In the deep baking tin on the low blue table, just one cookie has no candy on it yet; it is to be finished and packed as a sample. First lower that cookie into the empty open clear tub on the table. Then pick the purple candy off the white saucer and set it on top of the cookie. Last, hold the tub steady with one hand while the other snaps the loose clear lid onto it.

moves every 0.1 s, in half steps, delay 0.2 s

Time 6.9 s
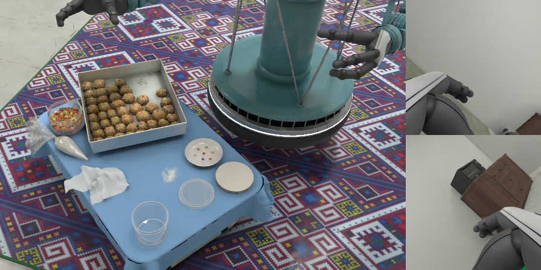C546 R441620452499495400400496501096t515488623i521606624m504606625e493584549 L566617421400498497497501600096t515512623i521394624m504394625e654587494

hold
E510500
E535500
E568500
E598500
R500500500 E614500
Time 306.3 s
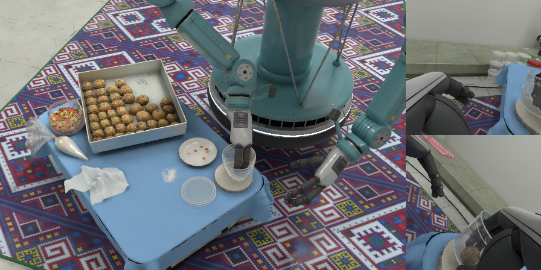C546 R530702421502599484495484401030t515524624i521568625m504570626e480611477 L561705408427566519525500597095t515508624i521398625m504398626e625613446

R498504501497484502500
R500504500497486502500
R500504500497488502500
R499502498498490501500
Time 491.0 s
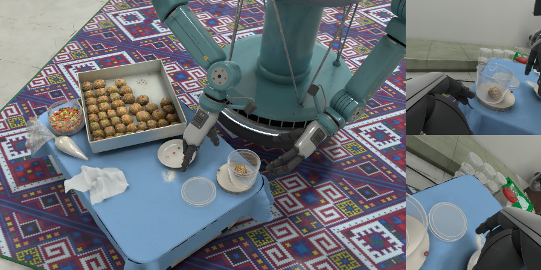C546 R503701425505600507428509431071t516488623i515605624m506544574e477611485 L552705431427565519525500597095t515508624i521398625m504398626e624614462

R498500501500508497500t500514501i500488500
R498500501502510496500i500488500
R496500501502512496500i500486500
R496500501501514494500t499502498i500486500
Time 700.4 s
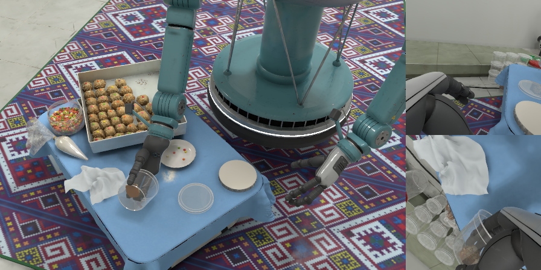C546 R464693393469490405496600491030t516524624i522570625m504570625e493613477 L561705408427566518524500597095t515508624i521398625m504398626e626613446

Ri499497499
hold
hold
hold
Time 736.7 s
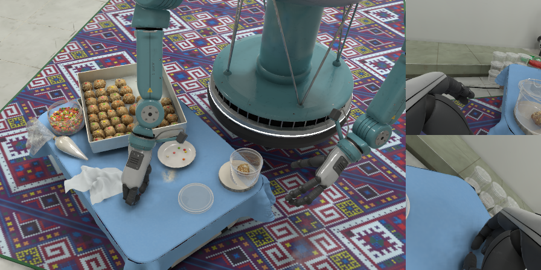C546 R465715403497600499461498408002t518535606i518560607m506543574e480607463 L561705408427566518524500597095t515508624i521398625m504398626e626613446

R500502500
Ri500500501
hold
hold
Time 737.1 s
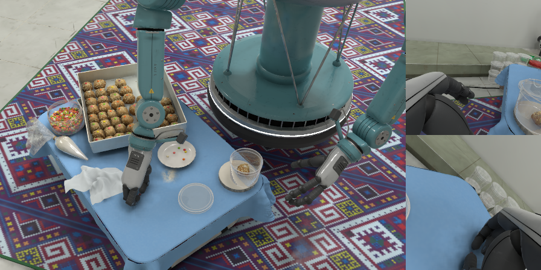C546 R465715403497600499461498408002t518534606i518559607m506543574e481606462 L561705408427566518524500597095t515508624i521398625m504398626e626613446

Rt500504501i500496501
hold
Rt500504500i500496500
Ri501495500
Rt500502500i501495500
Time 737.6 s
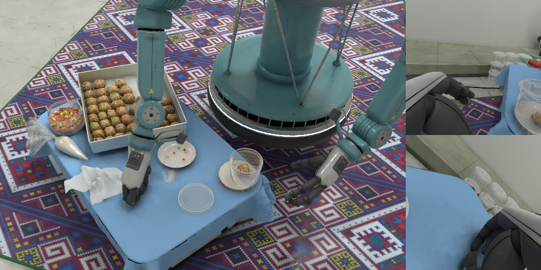C546 R465715402497600499461498408000t518538607i519556608m506543574e481606462 L561705408427566518524500597095t515508624i521398625m504398626e626613446

Rt500497500i500500501
Rt500499499i500500499m500500498
Ri500500499m500500497
Rt500502499i500497499m500500497
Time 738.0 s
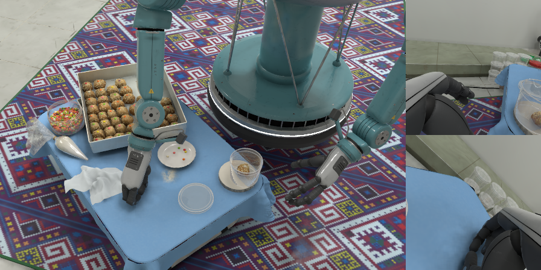C546 R465715402497600499461498408000t518537606i519555608m506543574e481606462 L561705408427566518524500597095t515508624i521398625m504398626e626613446

Rm500500497
hold
hold
hold
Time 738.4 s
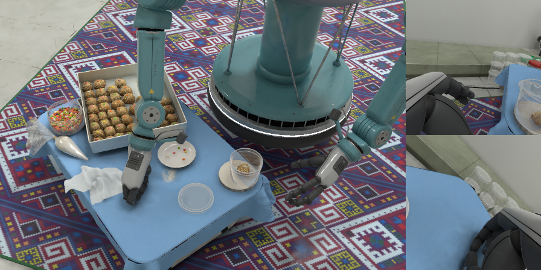C546 R465715402497600499461498408000t518537606i519554607m506543570e481606462 L561705408427566518524500597095t515508624i521398625m504398626e626613446

hold
Rm500500499
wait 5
R502502503501500502500
hold
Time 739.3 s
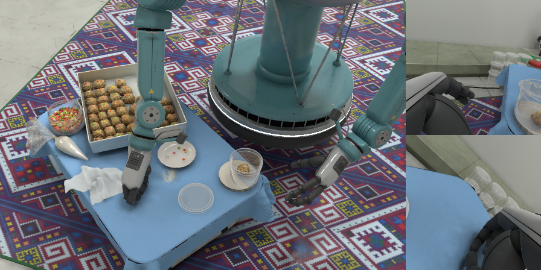C546 R465715402497600499461498408000t518537606i519554607m506543569e481606462 L561705408427566518524500597095t515508624i521398625m504398626e626613446

hold
R500500503
R500496503
R500494503
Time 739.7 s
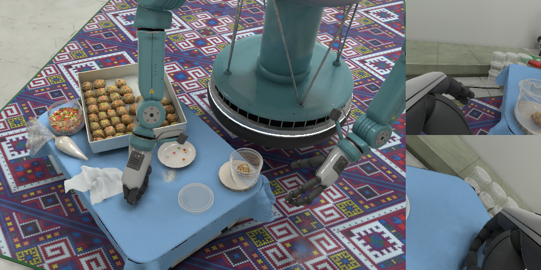C546 R465715402496600499461498408000t518537606i519554608m506543569e480607463 L561705408427566518524500597095t515508624i521398625m504398626e626613446

R500492500498502501500
R500490500
R500488500500500500500
R500486500
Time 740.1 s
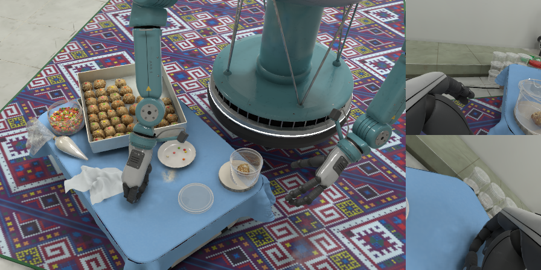C546 R465714403496600499460497408000t518537606i519553608m506543569e476607466 L561705408427566518524500597095t515508624i521398625m504398626e626613446

R500488500
R500490500
R500494500
R500496500
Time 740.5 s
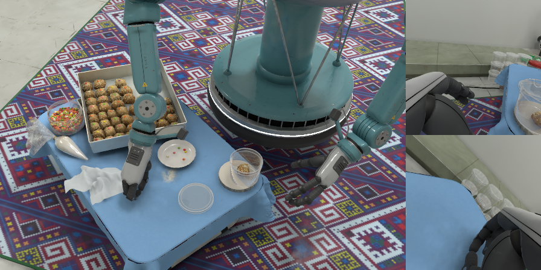C546 R465711403496600499460497408000t518537606i519553608m506543569e471606469 L561705408427566518524500597095t515508624i521398625m504398626e626613446

hold
hold
hold
R504500502
R510498503
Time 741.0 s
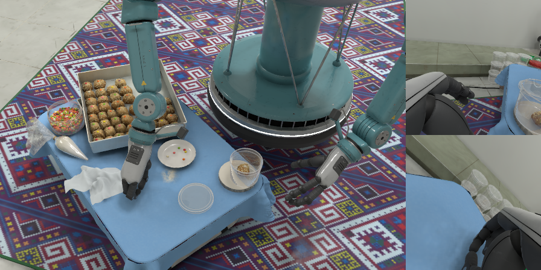C546 R465711403496600499460497408000t518537606i519553608m506543569e471606469 L561705408427566518524500597095t515508624i521398625m504398626e626613446

R518496507
R524494512
R531492515
R536490516
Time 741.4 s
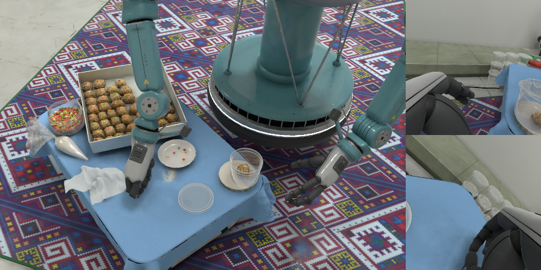C546 R468710404496600499460497408000t518537606i519553608m506543569e470606472 L561705408427566518524500597095t515508624i521398625m504398626e626613446

R543490518
R547488520
R552490524e497504520
R555490524e502504516
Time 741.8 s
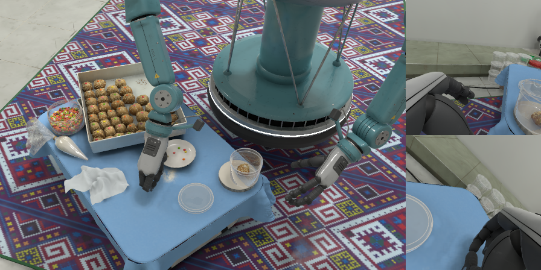C546 R477708408496600499460497408000t518537606i519553608m506543569e469607477 L561705408427566518524500597095t515508624i521398625m504398626e626613446

R558494525
R561496522
R561500522
R561502520
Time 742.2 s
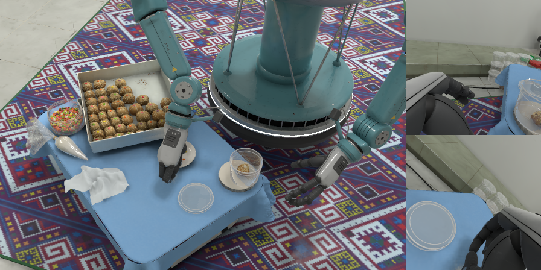C546 R489706413496600499460497408000t518537606i519553608m506543569e471608480 L561705408427566518524500597095t515508624i521398625m504398626e626613446

R560506521
R559510519
R556512519
R553510515
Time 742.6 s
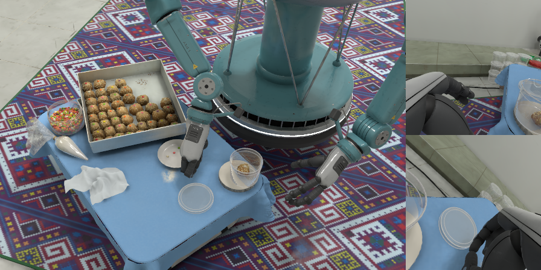C546 R502707417496600499460497408000t518537606i519553608m506543569e478611482 L561705408427566518524500597095t515508624i521398625m504398626e626613446

R548510515e531506495
R542512514
R534510510
R529508509
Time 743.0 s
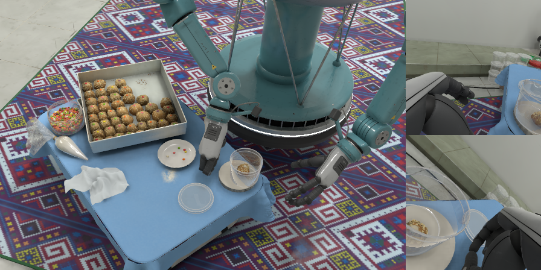C546 R512709420496600499460497408000t518537606i519553608m506543569e485613482 L561705408427566518524500597095t515508624i521398625m504398626e626613446

R521506505
R512504503
R507504502
R501504502
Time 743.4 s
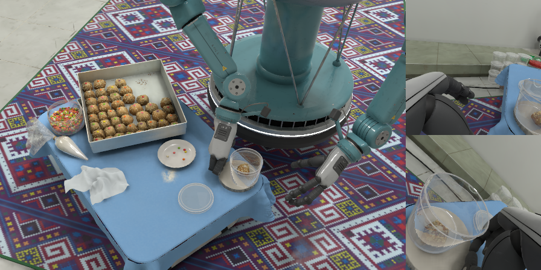C546 R517711422496600499460497408000t518537606i519553608m506543569e489613482 L561705408427566518524500597095t515508624i521398625m504398626e626613446

R500504500
hold
hold
hold
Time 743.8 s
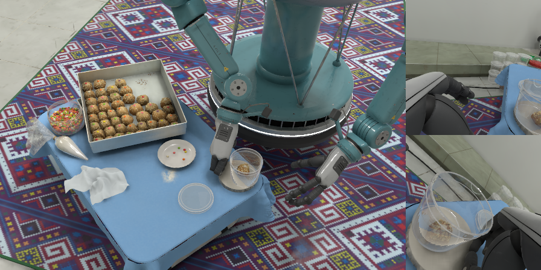C546 R517711422496600499460497408000t518537606i519553608m506543569e490613481 L561705408427566518524500597095t515508624i521398625m504398626e626613446

R497500500
R494502499
hold
hold
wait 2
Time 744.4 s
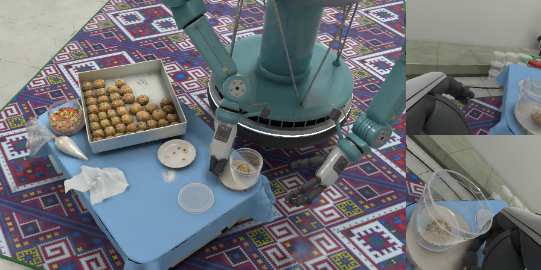C546 R516712422496600499460497408000t518537606i519553608m506543569e490613481 L561705408427566518524500597095t515508624i521398625m504398626e626613446

hold
R500502500
R500504500
R500504500
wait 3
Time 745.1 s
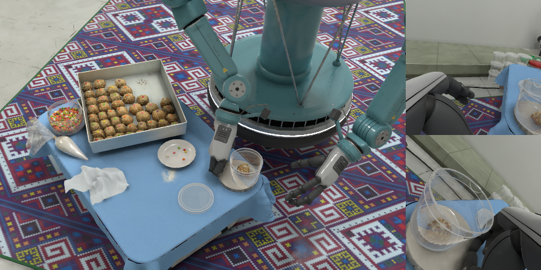C546 R516712422496600499460497408000t518537606i519553608m506543569e490613481 L561705408427566518524500597095t515508624i521398625m504398626e626613446

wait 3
Rt500501500i500499499
Rt500499500i500499500
Ri500501500
Rt500498500i500502500
Rt500497500i500503500
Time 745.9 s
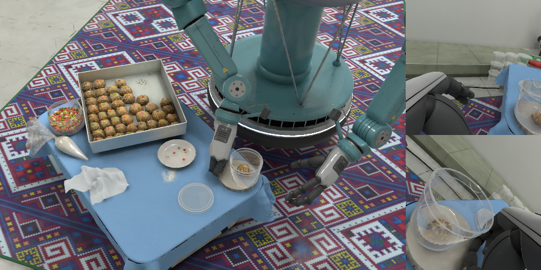C546 R516712422496600499460497408000t518537606i519553608m506543569e490613481 L561705408427566518524500597095t515508624i521398625m504398626e626613446

Rt500498500i499503500
Ri499503500
hold
Ri499502501
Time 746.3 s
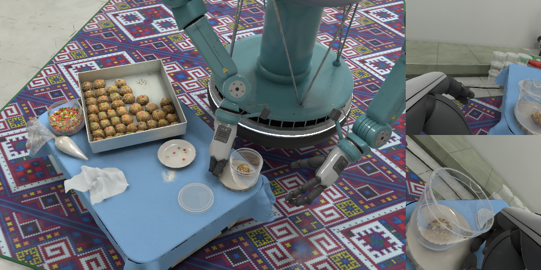C546 R516712422496600499460497408000t517535606i519557607m506543569e490613481 L561705408427566518524500597095t515508624i521398625m504398626e626613446

Ri500501500
Rt500499500
Rt500501500
hold
Rt500501500i500499500
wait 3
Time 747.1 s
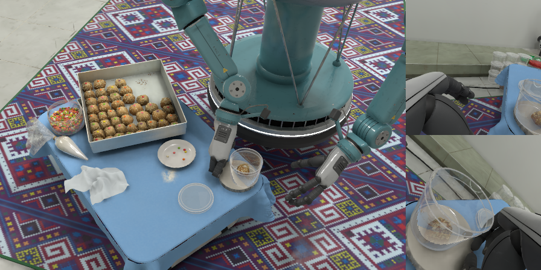C546 R516712422496600499460497408000t518535606i519557607m506543569e490613481 L561705408427566518524500597095t515508624i521398625m504398626e626613446

hold
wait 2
R500498500499498498500
hold
R500496500i500502500m500500502
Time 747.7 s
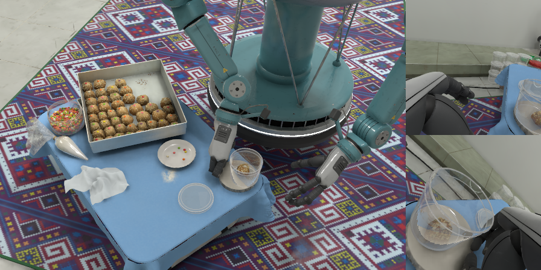C546 R516712422497600499461497408000t518535606i519557607m506543569e490613481 L561705408427566518524500597095t515508624i521398625m504398626e626613446

R500494500
R498492501m500500502
R498492501i500501501m500500502
R498490501m500500502
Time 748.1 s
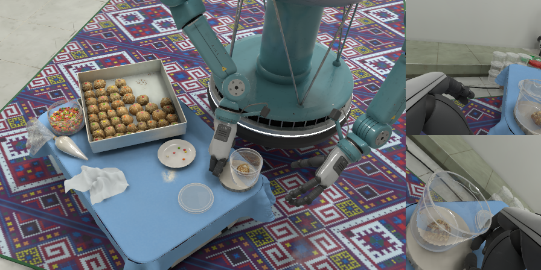C546 R516711422497600498461497408001t518535606i519559607m506543571e489613482 L561705408427566518524500597095t515508624i521398625m504398626e626613446

R498490501m500500502
R494490502m500500502
R492492503
R495496504
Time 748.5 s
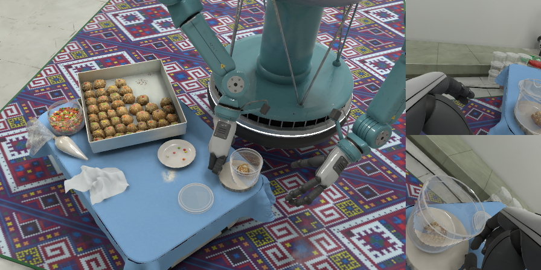C546 R515709422497600498461497408001t518535606i519559608m506543573e486613483 L561705408427566518524500597095t515508624i521398625m504398626e626613446

hold
hold
hold
R494496502502502499500
R488492504502504499500
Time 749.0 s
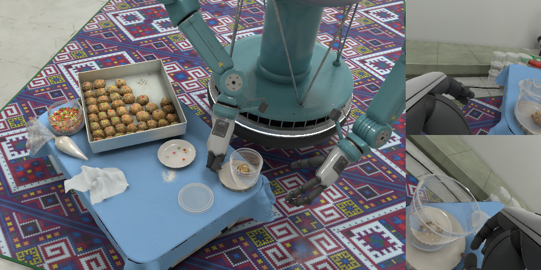C546 R515708423497600498461497408001t518535606i519559608m506543574e485613484 L561705408427566518524500597095t515508624i521398625m504398626e626613446

R480486507502506496500
R474482509502510496500
R468480511502518496500
R471482511500526497500
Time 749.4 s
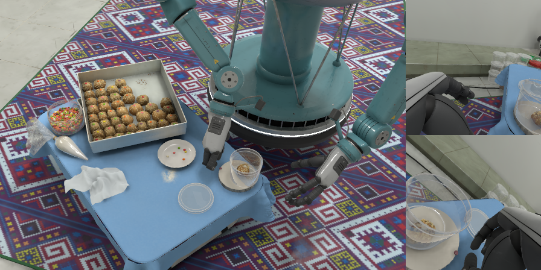C546 R511706424499600500457499410001t518535606i519559608m506543574e481612487 L561705408427566518524500597095t515508624i521398625m504398626e626613446

R474484512500530500500e493500510
R477488509500530500500
R482490506500528500500
R486494505500526500500
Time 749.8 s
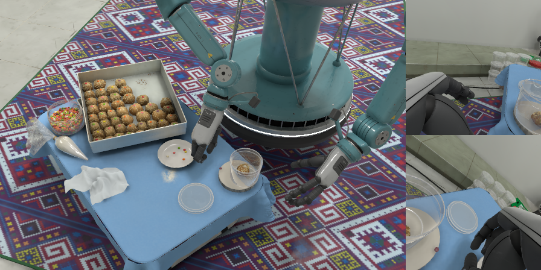C546 R505702426500600500440500420001t518535606i519559608m506543574e479612490 L561705408427566518524500597095t515508624i521398625m504398626e626613446

R491496504500520500500
R494498505501512502500
R498498501501506502500
R500500500500502500500
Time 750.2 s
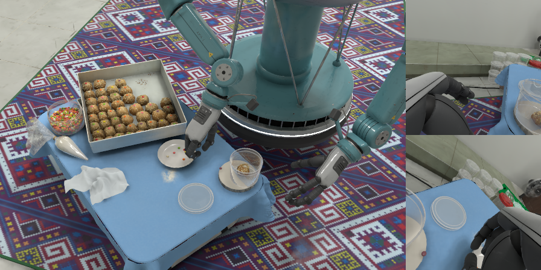C546 R503701427500600500429500430001t518535606i519559608m506543574e481612491 L561705408427566518524500597095t515508624i521398625m504398626e626613446

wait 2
Rt500499502i499501502
Rt500492509i497510511
Rt500476517i496527517
Rt501461516i497538513
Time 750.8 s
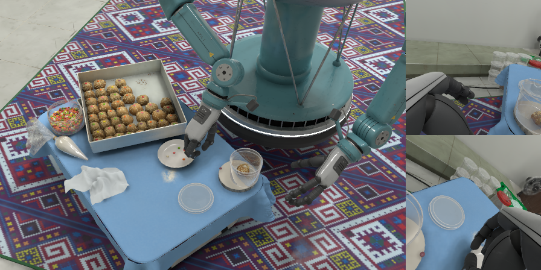C546 R503701427500600500428500431002t518535607i518560610m506543574e481612491 L561705408427566518524500597095t515508624i521398625m504398626e626613446

Rt500464509i500534504
Rt499475501i501519499
Rt497488498i501509498
hold
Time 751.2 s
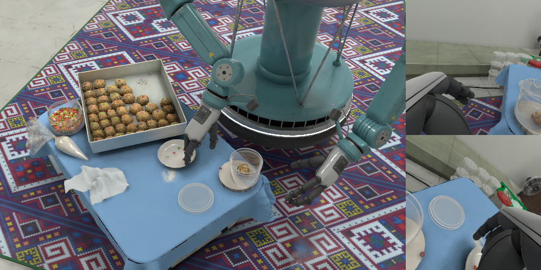C546 R503701427500600500428500431060t518496625i515600625m506543574e481612491 L561705408427566518524500597095t515508624i521398625m504398626e626613446

Ri500502500
Rt499498500
Rt500510502i500489502
R500500500500502500500t500516502i500483502 L500500503
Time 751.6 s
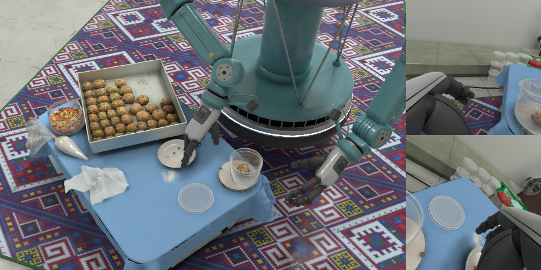C546 R503701427500600500428500431071t515489623i515606623m506543574e481612491 L561705408427566518524500597095t515508624i521398625m504398626e626613446

R500498500499506498500t500516501i500487501 L498500507
R500498500500510497500t500511500i500490500 L497500512
R497500500502514493500t500510500i500489500 L496500518
R496500501504516492500t500512500i500488500 L495500524
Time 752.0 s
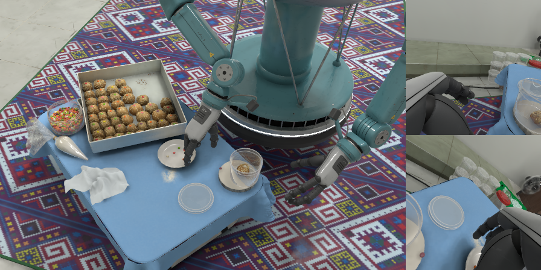C546 R503701427501600500426501433048t515503625i515590625m506543574e481613491 L561705409427566518524500597095t515508624i521398625m504398626e626613447

R496500501503520490500t500513500i500489500 L496500528
R496500501505524489500t500510500i500488500 L492500530
R495502504506526488500t500509500i500488500 L492500533
R495500504505528486500t500509500i500488500 L490500537
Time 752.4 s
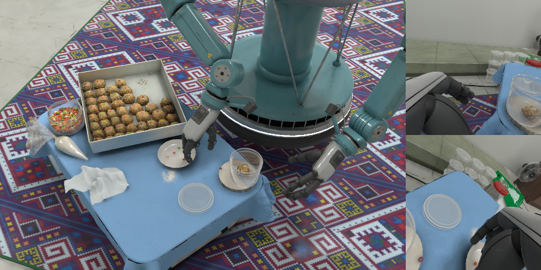C546 R503701427507600502418507443029t515516625i515577626m506543574e482613491 L560705414427566518524500597095t515508624i521398625m504398626e627613451

R496500501505530486500t500510500i500487500 L490500540
R497500500507532485500t500511500i500494500e501500492 L487500539
R497502500505532484500t500510500i500494500 L487500539
R496502501505534484500t500507498i501492498 L486500538
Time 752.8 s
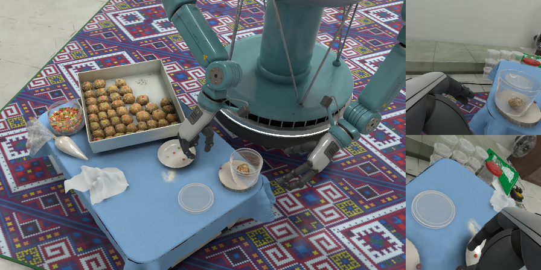C546 R502701428518598503409518462011t515527625i515563626m506543574e484613490 L558705422427566518524500597095t515508624i521398625m504398626e627613457

R498502501508534484500t500501500i500498500 L484500536
R502504499508534484500t500501500 L483500537
R505504496505534484500i500502501 L482500533501498502500
R505504496503532488500 L480500530501494502500
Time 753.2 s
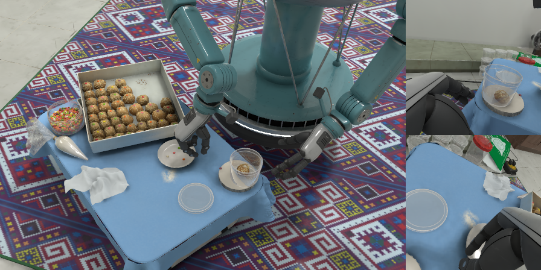C546 R502701428530595502406530486001t515534624i516557625m506543574e485613489 L554705430427566518524500597095t515508624i521398625m504398626e626614463

R508504497502528489500 L479500525501492502500
R509504496500524493500 L481500524501492502500
R512504496498522494500 L481500521500492503500
R514506495499520496500 L480498520500494503500
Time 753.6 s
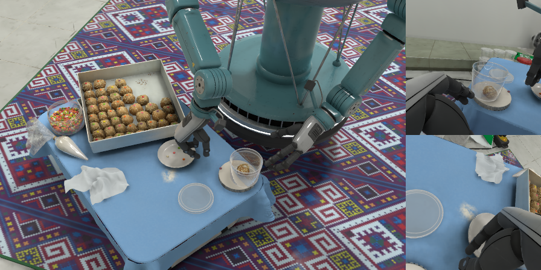C546 R504702427539592496408539508001t515535625i516558626m506543574e488614488 L550705436425565516520500598095t515508624i521398625m504398626e622614468

R511506495499520496500 L481498519501494502500
R511504495499518496500 L483500515500494500500
R509504496499514496500 L484500512500496500500
R508504497499512496500 L487500509500496500500
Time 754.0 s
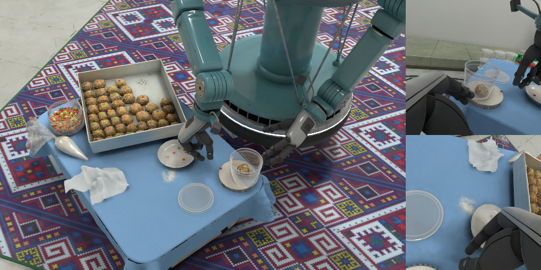C546 R506703426541590489412543521001t515535625i516558626m506543574e492614487 L546705440424564512515500599095t515508624i521398625m504398626e617613471

R506502495500510497500 L490500507
R504500499499506498500 L494500505501498502500
R503500498499504498500 L497500502
hold
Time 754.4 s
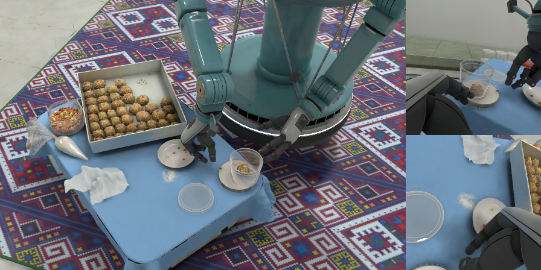C546 R508704425543589486415545528001t515535625i516558626m506543574e494614487 L544705442423564510513500599095t515508624i521398625m504398626e614613472

L498500501
hold
hold
R503502500
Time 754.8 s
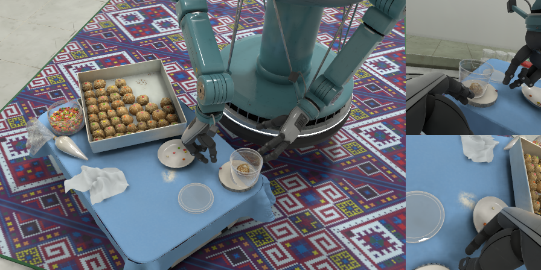C546 R508704425543589485416546529001t515535625i516558626m506543574e494614486 L543705442423563510512499599095t515508624i521398625m504398626e614613472

R506502498
R510504497
R514506495e503498488
R516508495
R516508495
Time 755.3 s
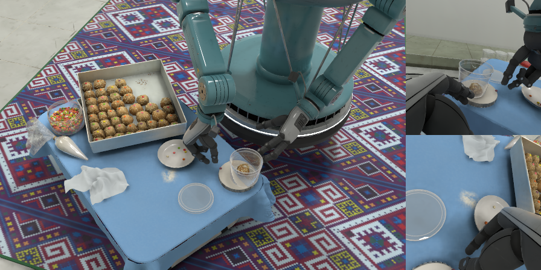C546 R510705424543589485416546529001t515535625i516558626m506543574e495614485 L543705442423563510513499599095t515508624i521398625m504398626e614613472

R518506494
R515506494
R512504496
R509504499
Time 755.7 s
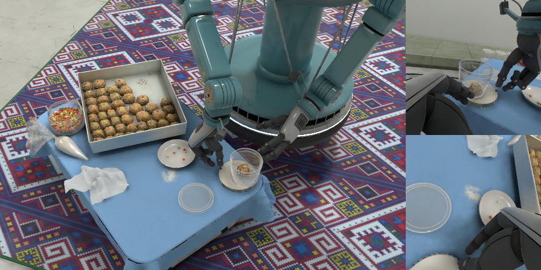C546 R514706423543589485416546529001t515535625i516558626m506543574e497614482 L543705442423563510513499599095t515508624i521398625m504398626e614613472

hold
hold
hold
R498504501501498502500
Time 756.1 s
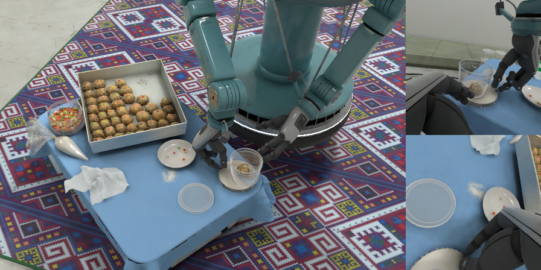C546 R515707423543589485416546529001t515535625i516558626m506543574e498614482 L543705442423563510513499599095t515508624i521398625m504398626e614613472

R498506501
R500506500
R500506500
R502506499
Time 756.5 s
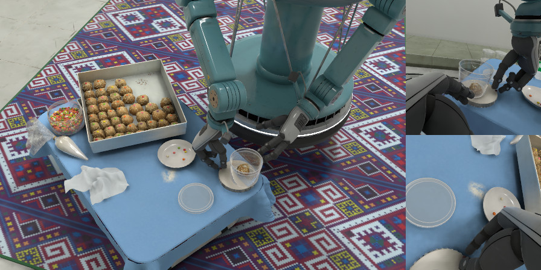C546 R515708423542589486415545529001t515535625i516558626m506543574e498614481 L543705442423563510513499599095t515508624i521398625m504398626e614613472

R502506499
hold
hold
R500500500
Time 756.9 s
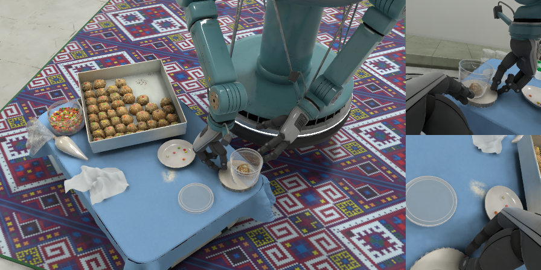C546 R515709423542589486415545529001t515535625i516558626m506543574e499614480 L543705442423563510513499599095t515508624i521398625m504398626e614613472

hold
hold
R502502499
R503504498
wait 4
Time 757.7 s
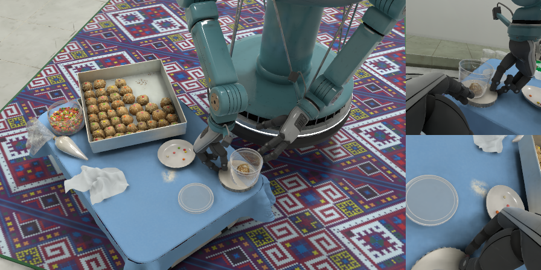C546 R516709422542589486415545529001t515535625i516558626m506543574e499614479 L543705442423563510513499599095t515508624i521398625m504398626e614613472

hold
hold
hold
R501500502
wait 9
R498502501
hold
hold
R500500500
Ri499501500
hold
hold
Ri500501500
hold
hold
R499500498
